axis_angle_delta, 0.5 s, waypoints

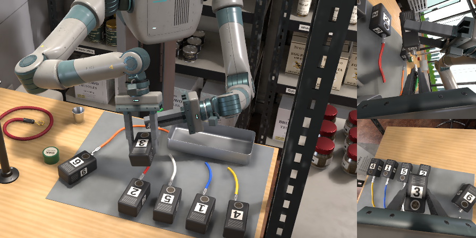R 672 -316 141, 42 -5 -91, -55 -81 -20, 60. L 557 -256 137, -27 -94 -21, -12 -18 98, 9. Camera 1756 -732 1174, -71 34 -62, 40 91 4

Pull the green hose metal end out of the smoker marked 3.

right position: -2.0 -7.6 -3.6; rotation: -0.55 0.46 -0.70 14.2; gripper: 5.0
left position: -1.2 0.1 0.2; rotation: 0.83 -0.54 0.17 4.6; gripper: 0.0
